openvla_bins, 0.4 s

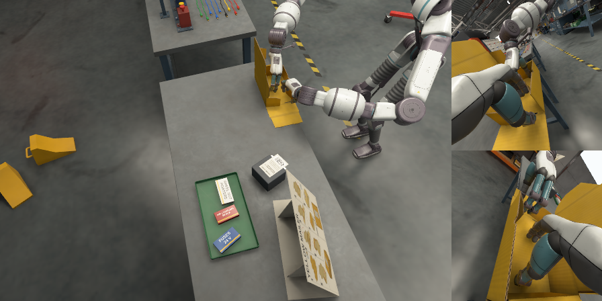R 283 -400 1899, -5 58 81, -10 81 -58, 102, tips 20 -4 153, 29 120 154, 6 117 154. L 352 -306 1786, -6 29 95, 39 89 -25, 55, tips 22 -20 153, 30 -96 154, 6 -96 154. Base. Camera 2149, -8 -58 -81

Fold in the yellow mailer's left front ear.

128 128 128 128 128 128 185 128 127 128 128 128 128 128 128 128 126 138 121 127 122 122 119 128 128 128 128 128 128 128 128 128 128 128 128
